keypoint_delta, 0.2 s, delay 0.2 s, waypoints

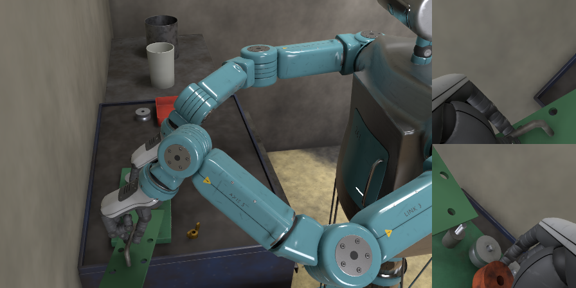R -139 614 707, 0 100 0, -98 0 -17, 25, tips 16 20 124, 17 74 125, 6 45 62. L -149 557 509, 0 100 0, 100 0 8, 0, tips 15 -37 124, 17 -52 125, 6 -45 63. Base. Camera 688, 0 57 82, 100 -1 0

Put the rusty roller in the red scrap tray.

R503464606485501495515501506t502530491i502473492m500499500 L500498500505499502496499501t502487495i502512495m500500500 B500500500
